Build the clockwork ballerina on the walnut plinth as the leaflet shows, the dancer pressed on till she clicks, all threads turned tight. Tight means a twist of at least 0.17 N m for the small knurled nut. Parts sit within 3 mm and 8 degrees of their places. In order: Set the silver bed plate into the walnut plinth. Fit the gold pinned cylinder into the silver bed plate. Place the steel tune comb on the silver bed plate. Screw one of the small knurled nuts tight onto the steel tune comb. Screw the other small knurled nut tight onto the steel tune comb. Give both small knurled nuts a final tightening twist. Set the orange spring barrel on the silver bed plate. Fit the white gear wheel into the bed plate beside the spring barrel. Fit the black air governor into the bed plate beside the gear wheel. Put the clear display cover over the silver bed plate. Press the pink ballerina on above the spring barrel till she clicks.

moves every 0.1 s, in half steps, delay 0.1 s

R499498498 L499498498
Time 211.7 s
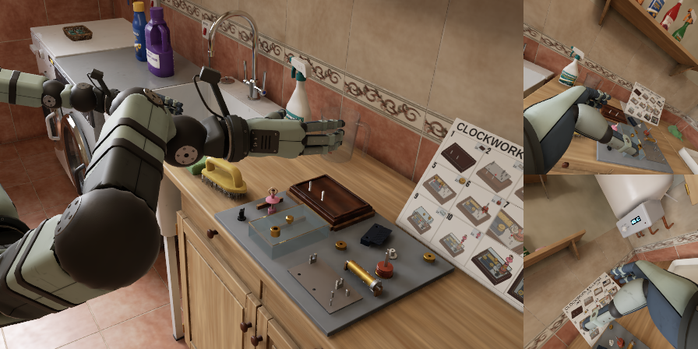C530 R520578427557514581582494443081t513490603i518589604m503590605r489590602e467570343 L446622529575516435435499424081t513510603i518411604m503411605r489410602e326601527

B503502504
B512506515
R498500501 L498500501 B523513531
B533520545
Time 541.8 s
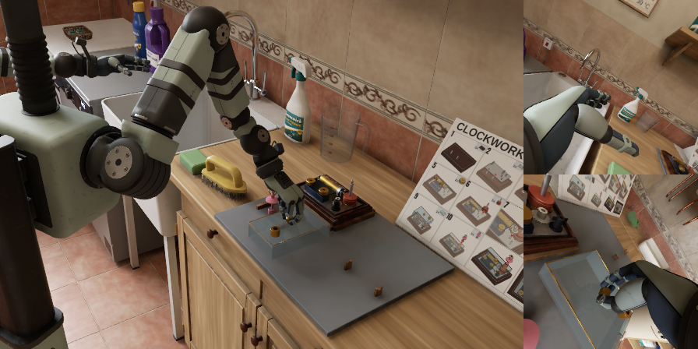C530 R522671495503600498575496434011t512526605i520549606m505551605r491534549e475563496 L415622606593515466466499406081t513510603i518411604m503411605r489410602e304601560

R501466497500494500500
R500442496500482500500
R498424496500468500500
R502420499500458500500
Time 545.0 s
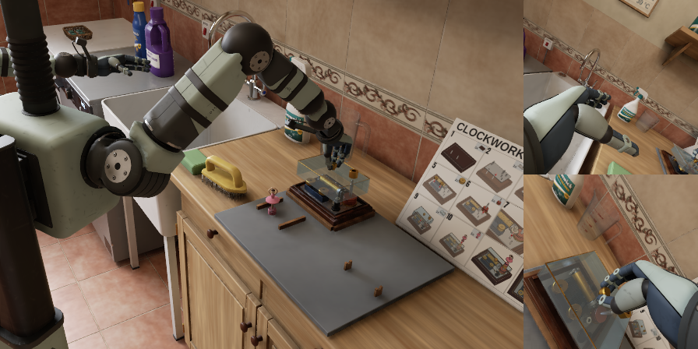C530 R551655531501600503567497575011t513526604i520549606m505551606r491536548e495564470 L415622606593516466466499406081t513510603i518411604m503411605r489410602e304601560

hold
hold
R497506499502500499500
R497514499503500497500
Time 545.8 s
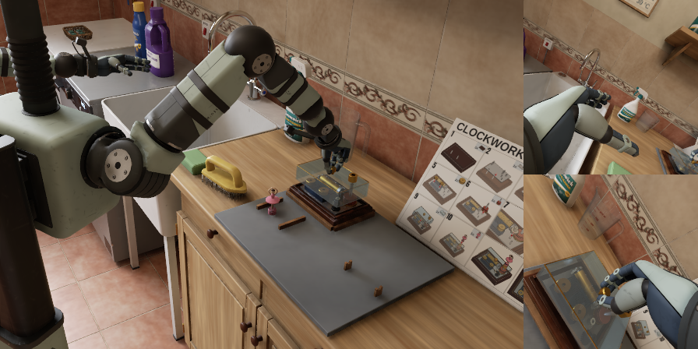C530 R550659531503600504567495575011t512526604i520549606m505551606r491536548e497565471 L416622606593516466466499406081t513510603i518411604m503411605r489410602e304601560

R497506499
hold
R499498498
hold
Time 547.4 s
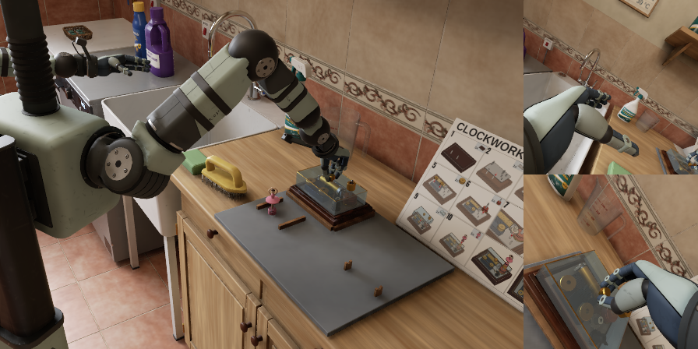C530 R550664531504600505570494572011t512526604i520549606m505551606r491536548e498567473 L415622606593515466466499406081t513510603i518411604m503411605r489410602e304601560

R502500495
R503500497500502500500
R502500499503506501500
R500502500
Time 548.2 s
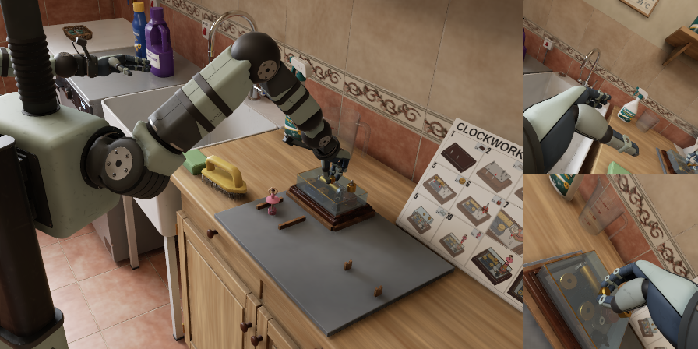C530 R551665531503600505569494572011t513526605i520549606m505551606r491536548e499568473 L416622606593516466466499406081t513510603i518411604m503411605r489410602e304601560

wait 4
R499500498t501504499i499498499m500498499
Rt500499500i500499500m500499500
Ri500501500m500501500
Rt500499500
Rt500499500i500501500m500502500
Rt500499500i500502500m500502500
Rt500495500i500506500m500505500
Rt500492500i500510500m500508500r500499504
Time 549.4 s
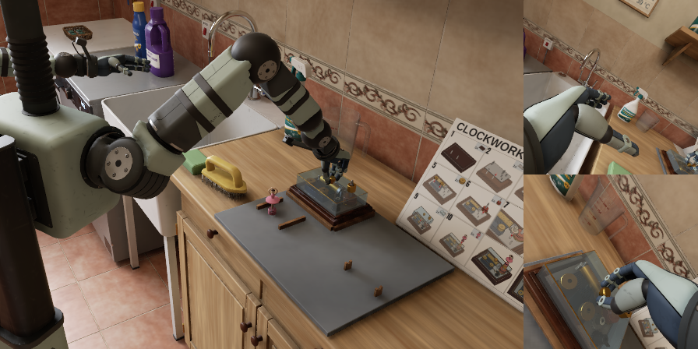C530 R551666531503600505569494572015t512524605i521550606m505553606r491536548e499569473 L415622606593516466466499406081t513510603i518411604m503411605r489410602e304601560

Rt500494500
Rt500498500r500499505
Ri499502500r500499504
Rr500499503
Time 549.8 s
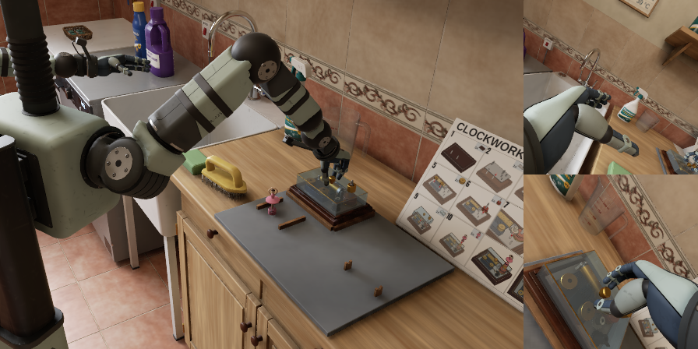C530 R551666531503600505569494572030t512517605i521560606m505560606r491535552e499569473 L415622606593516466466499406081t513510603i518411604m503411605r489410602e304601560

Rr500499502
hold
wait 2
R497490497
R496476495
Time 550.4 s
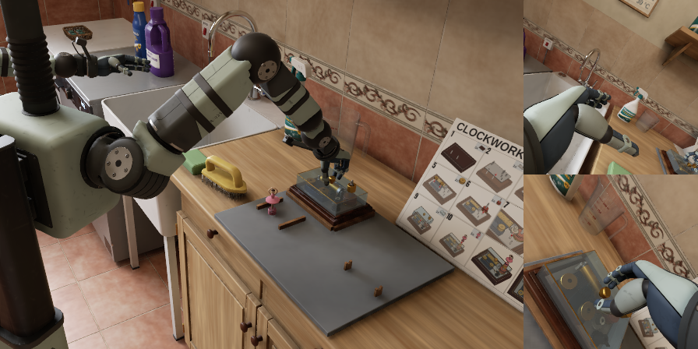C530 R551666531503600505569494572030t512518605i520560606m505561606r491534555e499569473 L415622606593516466466499406081t513510603i518411604m503411605r489410602e304601560

R482470483505496507500
R460476466513492516500
R441488451521488524500
R429498442526484533500
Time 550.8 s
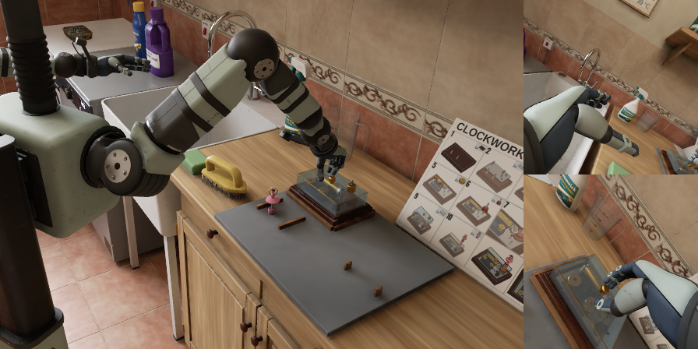C530 R545660527496599511566494575030t512518605i520560606m505561606r491534555e498565465 L415622606593515466466499406081t513510603i518411604m503411605r489410602e304601560

R427506443528482536500
R430512449526480537500e516524433
R438514458521484530500e511516469
R446514468514488524500e509512490
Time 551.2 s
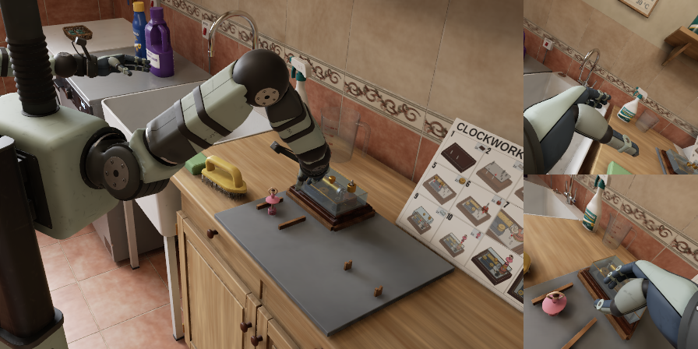C530 R529662516469591527557495582030t512518605i520560606m505561606r491534555e502568446 L416622605593516466466499406081t513510603i518411604m503411605r489410602e304601560

R455516479509492518500e509512501
R470520491e512512513
R484516498502498504500e510508513
Re506506509
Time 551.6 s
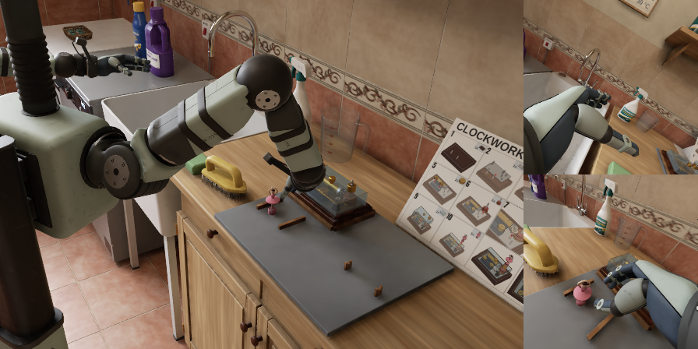C530 R521665513458586531554496584030t512518605i520560606m505561606r491534555e503570445 L415622606593516466466499406081t513510603i518411604m503411605r489410602e304601560

hold
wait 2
R499500498
hold
hold
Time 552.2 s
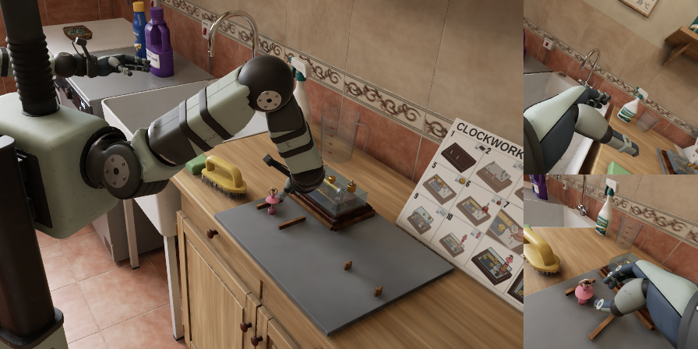C530 R520666513458585531554497584030t512518605i520560606m505561606r491534555e504571446 L415622606593516466466499406081t513510603i518411604m503411605r489410602e304601560

hold
hold
R491516504
R483534511
R476546516
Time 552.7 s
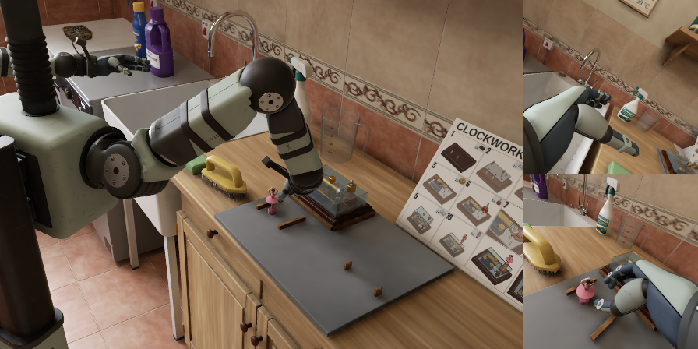C530 R519668514458585530554497584030t512518605i520560606m505561606r491534555e505572447 L415622606593516466466499406081t513510603i518411604m503411605r489410602e304601560

R475550519502502499500
R476546516
R480538510
R484526509
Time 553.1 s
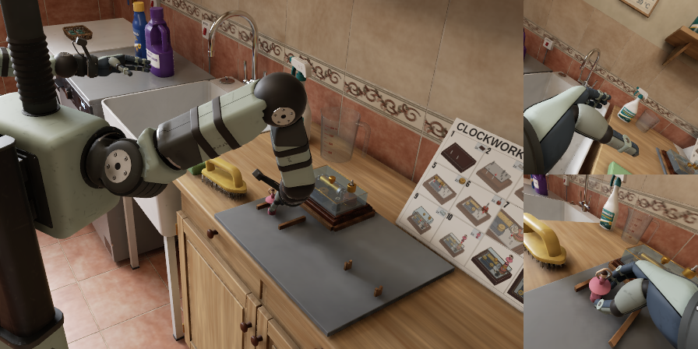C530 R514678518458585531554496584030t512518605i520560606m505561606r491534555e510579450 L416622606593516466466499406081t513510603i518411604m503411605r489410602e304601560

R490518506
R494508502
R497502499
hold
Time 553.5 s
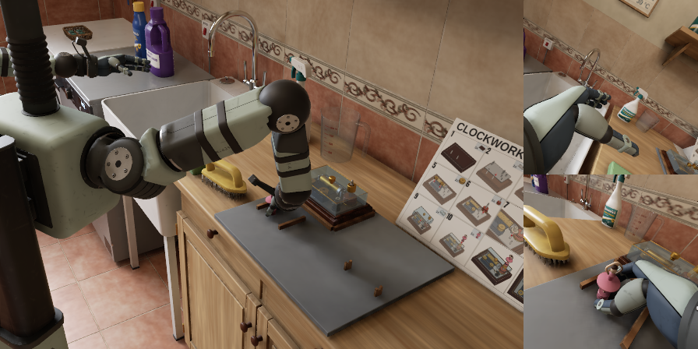C530 R513682519458585531554496584030t512518605i520560606m505561606r491534555e512583452 L416622606593516466466499406081t513510603i518411604m503411605r489410602e304601560

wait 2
Rt500504500i500495500m500496500
Rt500506500i500494500m500494500
Ri500494500
Rt500505500i500493500m500494500
Rt500505500i500493500m500494500
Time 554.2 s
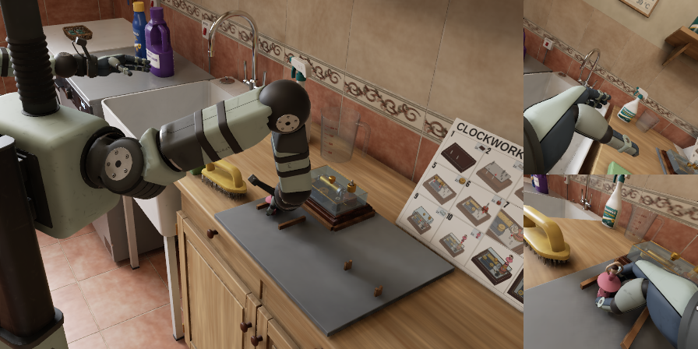C530 R513682519458585531554496584020t512523605i520555606m505556606r491534555e512583452 L415622606593516466466499406081t513510603i518411604m503411605r489410602e304601560

Rt500503500i500495500m500494500
Ri500497499m500498499
Rt501507498i499495498m500497498
Rt501512496i499494497m500496497r500500498
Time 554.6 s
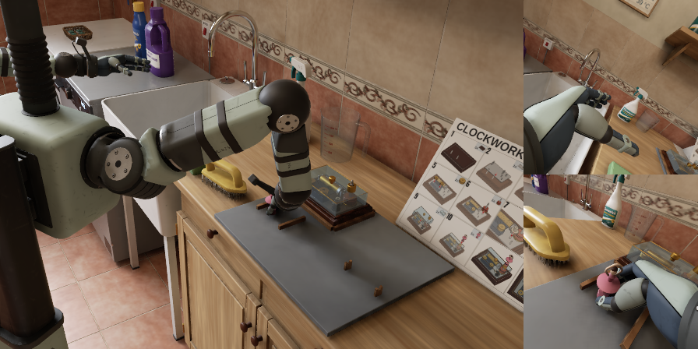C530 R513682519458585531554496584016t512523605i520551606m505552606r491534555e512583452 L415622606593516466466499406081t513510603i518411604m503411605r489410602e304601560

Ri499494498
Rt501511497r500500497
Rt502510498
Rr500500498
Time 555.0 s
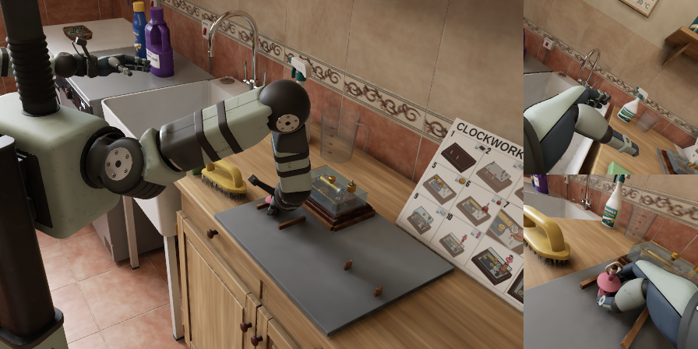C530 R513682519458585531554496584014t512525604i520551606m505552605r491534553e512583452 L416622606593516466466499406081t513510603i518411604m503411605r489410602e304601560

hold
Rm500496499r500500498
hold
Rt501510497r500501498
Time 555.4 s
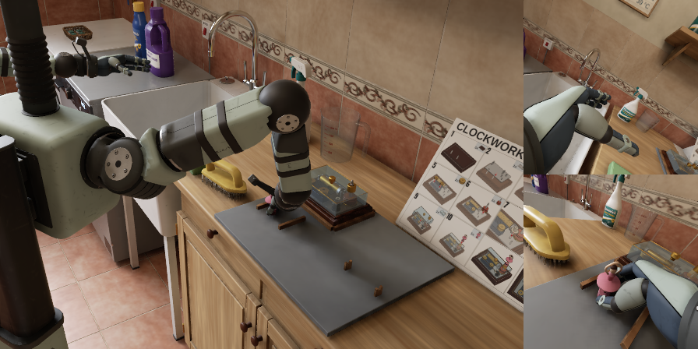C530 R513682519458585531554496584015t512524605i520551606m505552605r491534551e512583452 L415622606593516466466499406081t513510603i518411604m503411605r489410602e304601560

hold
hold
Rr500501498
R499490498
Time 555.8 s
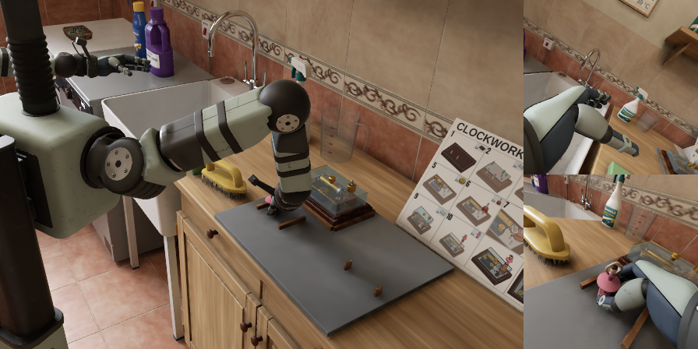C530 R513682519458585531554496584014t512524605i520551606m505552605r491535549e512583452 L415622606593516466466499406081t513510603i518411604m503411605r489410602e304601560

R499474498500502500500
R504450498500512500500
R512428497500524500500t502509498i499495499m500497499r500501500
R529420497500534500500
